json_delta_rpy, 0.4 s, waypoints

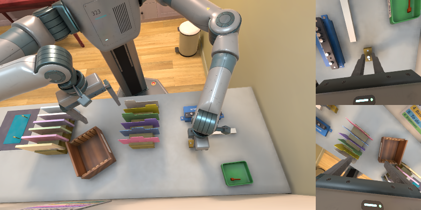R 468 -234 275, 0 0 -100, 0 -100 0, 128. L 721 50 49, 0 0 -100, 87 -48 0, 26. Base. Camera 823 -132 789, -44 16 -88, 51 85 -10

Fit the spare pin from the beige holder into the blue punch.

{"right": {"position": {"x": 0.2, "y": 0.0, "z": 0.1}, "rotation": {"roll": 0.0, "pitch": -0.1, "yaw": 0.0}}, "left": {"position": {"x": 0.4, "y": 0.2, "z": -0.2}, "grip": 0.00}, "base": {"forward": 0.0, "left": 0.1, "turn_left": 0.0}}
